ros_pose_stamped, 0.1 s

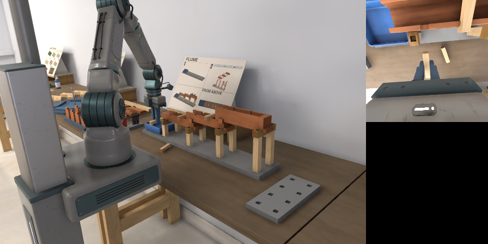R 431 256 120, 0 1 -100, 0 -100 -1, 13. Base. Camera -329 -837 548, 61 73 -32, 75 -66 -5
pose: {position: {x: 0.4312, y: 0.2563, z: 0.1197}, orientation: {x: -1.000, y: 0.002, z: -0.001, w: 0.004}}
gripper: {position: 0.0129}
base: {forward: 0.0000, left: 0.0000, turn_left: 0.000}

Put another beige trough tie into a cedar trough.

pose: {position: {x: 0.4819, y: 0.2543, z: 0.1581}, orientation: {x: -1.000, y: 0.002, z: 0.000, w: 0.002}}
gripper: {position: 0.0059}
base: {forward: -0.0001, left: 0.0000, turn_left: 0.000}
